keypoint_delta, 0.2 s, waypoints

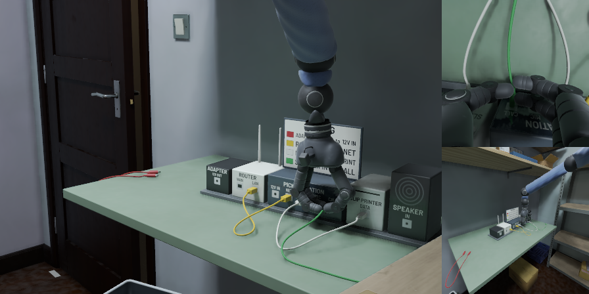R 233 432 1230, 10 99 -3, -78 9 62, 0, tips 0 -14 159, 15 5 159, -15 9 160. Base. Camera 474, 0 22 98, 100 0 0

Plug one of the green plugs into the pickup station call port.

R498500497517498487484502513t500489501i500518501m500513500 B500500500
